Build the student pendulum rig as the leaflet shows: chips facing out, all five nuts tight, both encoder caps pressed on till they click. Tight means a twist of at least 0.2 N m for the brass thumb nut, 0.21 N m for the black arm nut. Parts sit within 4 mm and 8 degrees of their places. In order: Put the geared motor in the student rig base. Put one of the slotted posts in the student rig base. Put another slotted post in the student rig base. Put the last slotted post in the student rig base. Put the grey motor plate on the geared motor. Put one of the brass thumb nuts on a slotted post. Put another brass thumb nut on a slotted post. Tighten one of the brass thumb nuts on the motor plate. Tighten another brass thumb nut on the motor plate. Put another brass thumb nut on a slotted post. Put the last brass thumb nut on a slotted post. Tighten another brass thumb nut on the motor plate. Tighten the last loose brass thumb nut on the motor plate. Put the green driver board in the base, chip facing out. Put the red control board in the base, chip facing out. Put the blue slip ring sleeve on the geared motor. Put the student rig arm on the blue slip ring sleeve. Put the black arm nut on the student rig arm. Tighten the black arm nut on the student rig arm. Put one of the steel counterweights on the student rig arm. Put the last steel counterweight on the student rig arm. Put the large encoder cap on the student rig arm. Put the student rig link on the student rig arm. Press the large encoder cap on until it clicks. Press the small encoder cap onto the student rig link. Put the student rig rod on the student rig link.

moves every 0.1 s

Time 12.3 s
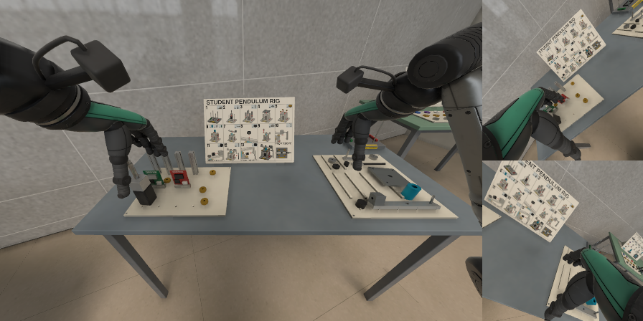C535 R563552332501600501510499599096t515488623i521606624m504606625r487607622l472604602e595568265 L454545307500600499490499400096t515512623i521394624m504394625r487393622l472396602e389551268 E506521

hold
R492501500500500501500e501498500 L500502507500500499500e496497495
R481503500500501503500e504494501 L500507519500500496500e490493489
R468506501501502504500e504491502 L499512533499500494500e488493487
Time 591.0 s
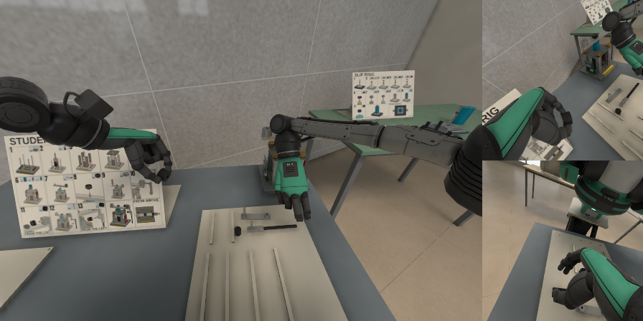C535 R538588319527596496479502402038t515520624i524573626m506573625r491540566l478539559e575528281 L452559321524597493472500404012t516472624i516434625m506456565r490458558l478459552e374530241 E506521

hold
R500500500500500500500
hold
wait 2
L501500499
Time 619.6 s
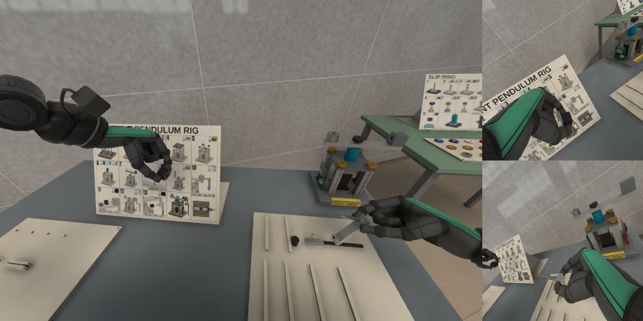C535 R560572297408538511511498599005t516533624i516561625m507544567r490542559l478541554e620555185 L452558321525597493473500404011t515472624i516434625m506456565r490458558l478459552e374530241 E506521

Rm500500497r499501497l500501498
Rm500501497
hold
R500498501 L502499500
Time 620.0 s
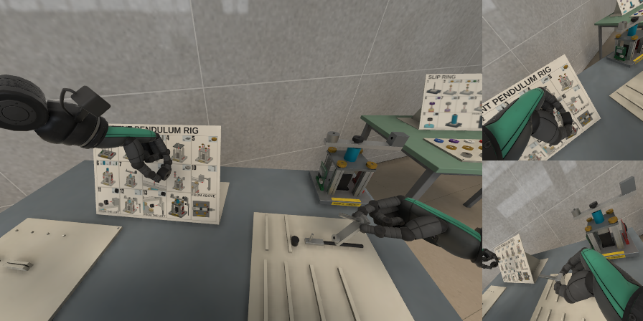C535 R560572297408538511511498599005t516533624i515561625m507545563r490543557l478542552e620555185 L452558321525597493473500404011t515472624i516434625m506456565r490458558l478459552e374530241 E506521

R504492509500499498500 L512498504
R510485519500499495500 L524496508500499501500
R515479530499498492500e516472533 L537495513500498502500
R518474537499498489500e515468541 L546495516500497501500
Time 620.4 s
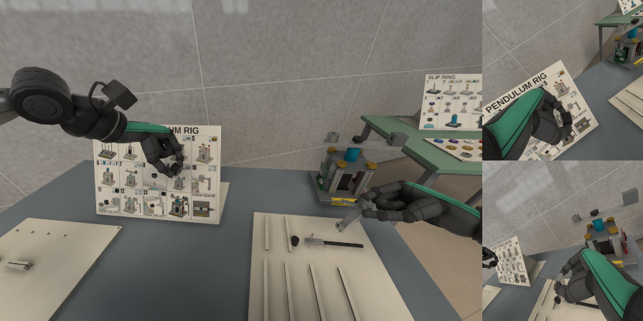C535 R564566304411544509509498600005t516533624i515561625m507545563r489543557l478542552e625549193 L461557324524597493474500403011t515472624i516434625m506456565r490458558l478459552e378524250 E506521

R519470540499497488500 L551496518500497501500
R520468541500497488500 L552497518501497501500
R520469541500497488500 L552498517501497501500e541471538
R520469541500498488500 L552499518501497501500e544473534
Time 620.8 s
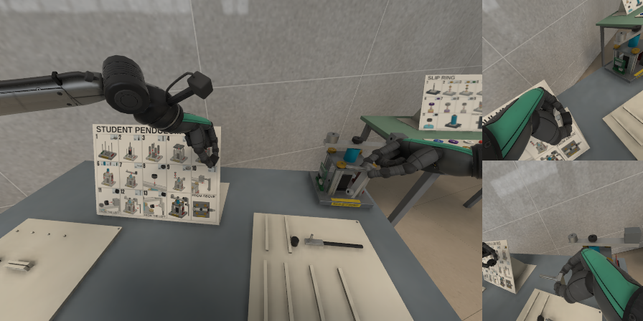C535 R572554321419559504504498600005t516533624i515561625m507545563r489543557l478542552e628535212 L483556332522597494478499402011t515472624i516434625m506456565r490458558l478459552e392511267 E506521

R519469541500498489500 L552499518501497502500
R518470539500498489500 L552500518501496502500
R515475532500498491500 L552502518501496501500
R512481524500499493500 L552504518501497501500e553492523
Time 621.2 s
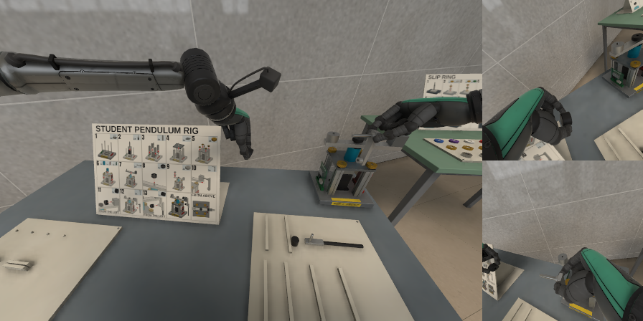C535 R580542337429571501500498600005t516533624i515561625m507545563r489543557l478542552e624523229 L505556339519598496483499401011t515472624i516434625m506456565r490458558l478459552e413504280 E506521

R507489513500500496500 L550508517501497501500e552496519
L547511516501497501500e549502516
L539512514501497501500e544506513
L529510511e532506508
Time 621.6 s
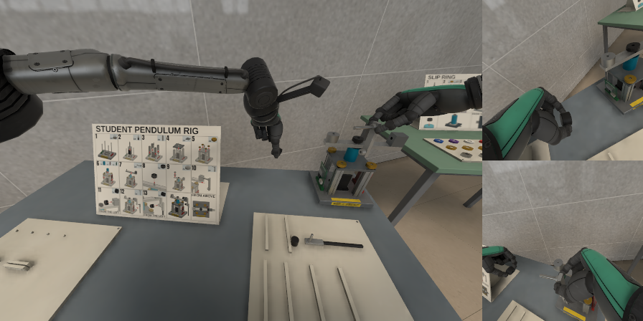C535 R582540340432573501500498600005t516533624i515561625m507545563r489543557l478542552e623521233 L524561346517598497487499401011t515472624i516434625m506456565r490458558l478459552e434504287 E506521

L515506506
R499499500
L499499501
L499499500
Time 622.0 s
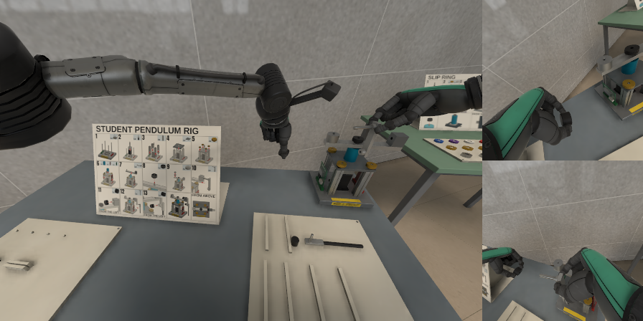C535 R582540341432573501500498600005t516533624i515561625m507545563r489543557l478542552e623521233 L529563348517598498487500401011t515472624i516434625m506456565r490458558l478459552e439505288 E506521

B500499499
B499492490
B496481474
R504500498501500500500 B493470459
